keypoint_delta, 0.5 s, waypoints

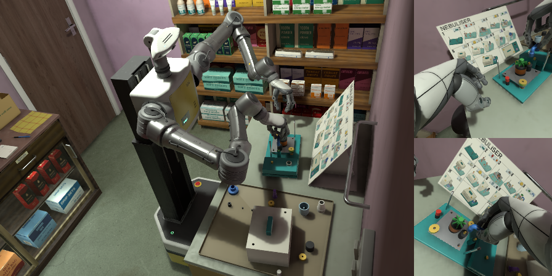R 141 1034 1149, 4 100 -1, 98 -4 -21, 7, tips 17 39 134, 26 62 136, 7 63 134, -11 47 60. L 197 1060 1383, -12 93 -36, -83 11 54, 32, tips 15 -27 134, 26 -75 135, 7 -75 135, -11 -44 71. Base. Camera 1168, -12 65 75, 98 18 0

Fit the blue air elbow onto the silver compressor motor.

R501523504508500497494500499t497514495i499493498m499493496r500500500 L500500500t500500500r500500500 B500500500
